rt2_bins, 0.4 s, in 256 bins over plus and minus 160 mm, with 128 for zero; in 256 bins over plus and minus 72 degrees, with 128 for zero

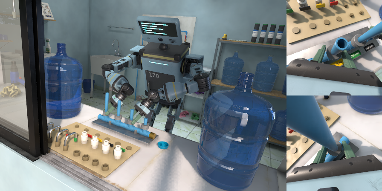R 608 -132 88, 54 -40 -74, -60 -80 0, 50. L 606 69 88, 54 -39 -74, -58 -82 1, 53. Base. Camera 1599 672 608, -84 -46 -29, -50 86 10

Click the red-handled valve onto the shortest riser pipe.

0 127 129 129 128 128 128 126 127 129 129 128 128 128 124 128 128 128
